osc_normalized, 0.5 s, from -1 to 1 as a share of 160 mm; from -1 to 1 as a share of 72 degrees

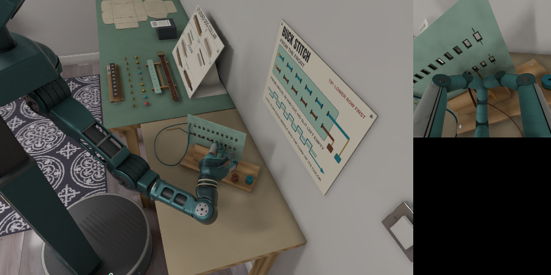R 366 -460 127, 93 21 -31, -16 -52 -84, 0, tips 0 -6 137, 9 5 137, -6 4 138. Base. Camera -194 -753 889, 56 37 -74, 59 -81 4

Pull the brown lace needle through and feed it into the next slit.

[-0.172, -0.366, 0.282, -0.333, 0.012, -0.128, 1.00, 0.000, 0.000, 0.000, 0.000, 0.000, 0.000, 0.000, 0.000, 0.000, 0.000, 0.000, 0.000]
